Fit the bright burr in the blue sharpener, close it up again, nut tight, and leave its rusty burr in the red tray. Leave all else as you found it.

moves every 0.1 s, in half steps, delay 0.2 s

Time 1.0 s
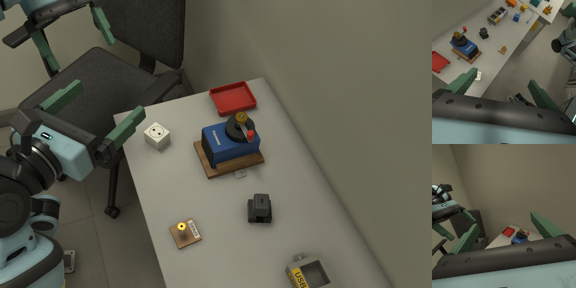C554 R468622358550508586586488451110e441684272 L447643404544573448429493430110e427643497

hold
R500494500 L500494500
R498478500e496476494 L498480500e506492492
R496462500500500498500e491458490 L498462500500500498500e507482488
R496450498e491446490 L498450500e503470488
R498446500e494444494 L498448500e503464488
R498446500e492444496 L498446500e498460490
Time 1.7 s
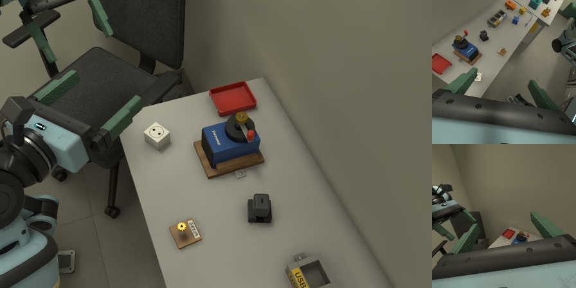C554 R467614358550507586586487451110e440675270 L446635404545573448429494430110e428639495

R500454500500500500500e486452495 L500454500500500498500e492460496
R500460500e482456493 L500460500e488464497
R500462500e480458493 L500462500e488468497
R502470500e474464493 L502468500500500502500e484472497
R506488500500500502500e468478492 L504486500500500504500e482484501
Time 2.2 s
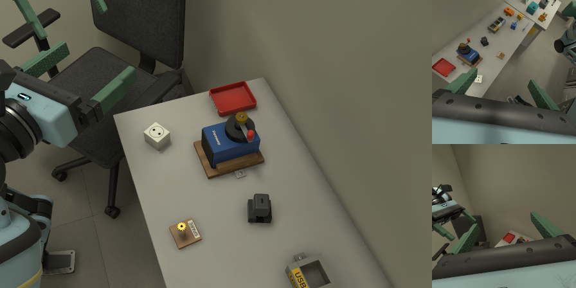C554 R467601358550507586586487451110e437661269 L446622404545573448429494430110e426628493

R508504500 L504502500e490500500
L504506500
hold
hold
hold
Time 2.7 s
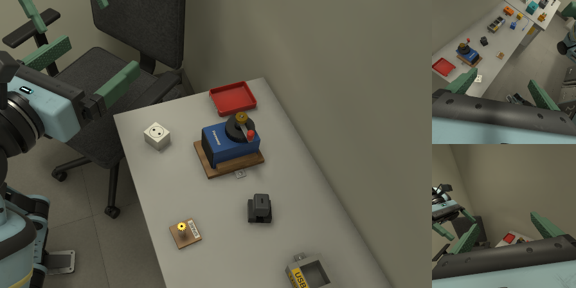C554 R468600358550508586586488451110e433659268 L447621404544574448429493430110e424627493

B501499500
B506495500
B514488500
L504500496 B523480500
B530474499
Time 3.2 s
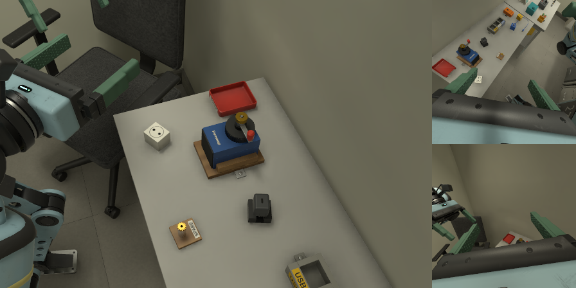C554 R470599357550508586586488451110e436659266 L449621402544573448429493430110e427627491

B534470499
B536468500
B537468500
B536469500
B533471499
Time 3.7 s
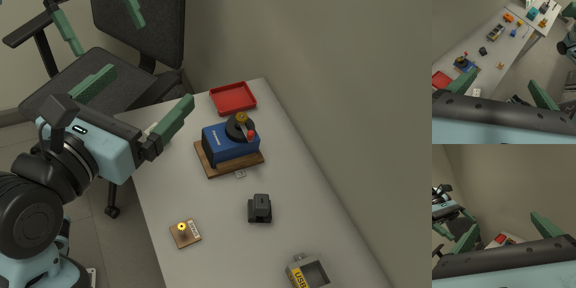C554 R490599341550507586586488451110e455659251 L469621386544573448429493430110e447627476

B528476499
B521482500
B513488500
hold
hold
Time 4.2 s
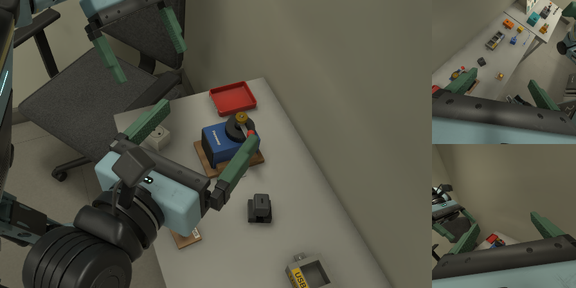C554 R506600330550507586586488451110e470659240 L484621375544574448429493430110e462627464

hold
hold
hold
hold
hold
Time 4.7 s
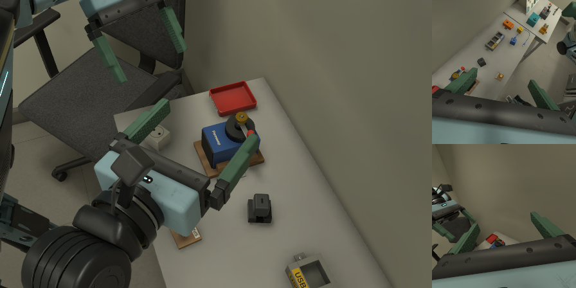C554 R505599330551507586586488450110e469659240 L484621375544573448429493430110e461627465

hold
hold
hold
L510510504502500500460
L519524513504504500460
L535544526512512497460
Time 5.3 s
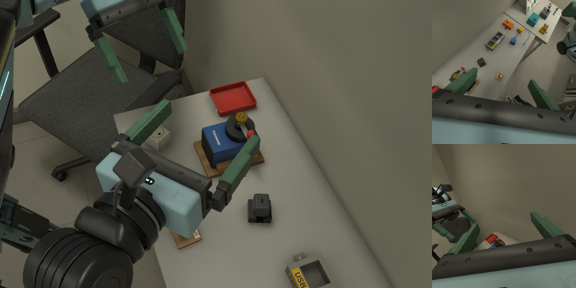C554 R505599330550507586586488450110e470659240 L484621375544573448429493430109e461627465

L548562536524522495460
L554572541536536494468
L556578543546548494500
L556578545548554496500
L556576545546558498500
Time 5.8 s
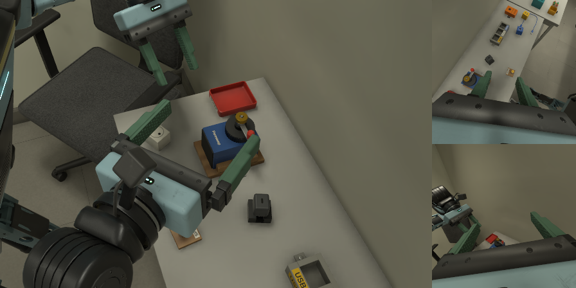C554 R505599330551507586586488450110e470659240 L495636384536583457415509448042e458635467

L556576545544560500500
L556576545542562502500
L554574545540564506500
L554574545538564510500e523484477
L550570543531558512500e523480477
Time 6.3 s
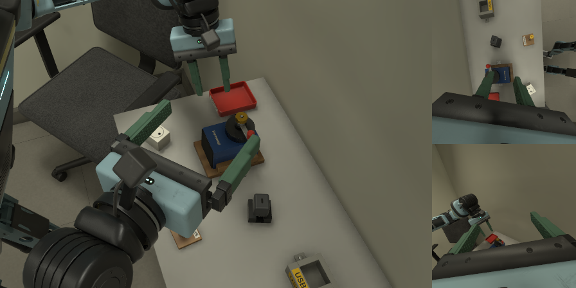C554 R505599330551508586586488450110e470659240 L511658397516597480402518508042e462637462

L546564538523548511500
L539558530516534509500
L531550522510520504500
L519536513504510500500
L510522504502504500500
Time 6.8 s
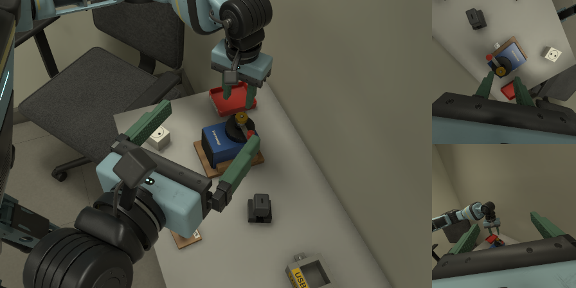C554 R505599330551508586586488450110e470659240 L523676407500600499414501552042e467636456

L502512502
L500504500
hold
hold
hold
